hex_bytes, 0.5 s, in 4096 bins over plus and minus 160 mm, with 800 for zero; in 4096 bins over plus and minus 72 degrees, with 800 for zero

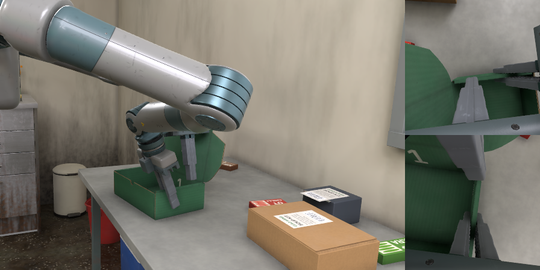R -66 393 1063, 30 93 23, 60 0 -80, 9. L -18 329 1109, 14 97 -20, -79 -1 -62, 0. Base. Camera 434, 1 19 98, 100 -4 0

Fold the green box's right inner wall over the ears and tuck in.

7FF7FB7FD800800800EF77E67FE885800800800FFF800800800
